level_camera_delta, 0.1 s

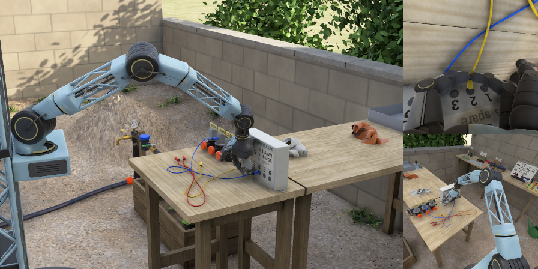R 163 844 2032, 0 95 32, -49 -28 83, 1, tips 0 -15 158, 30 104 172, 0 9 160, -30 103 172. Camera 883, 0 32 95, 100 0 0

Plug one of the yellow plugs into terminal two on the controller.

R506500503500500500499t500503499i500500500m500495497r500500500
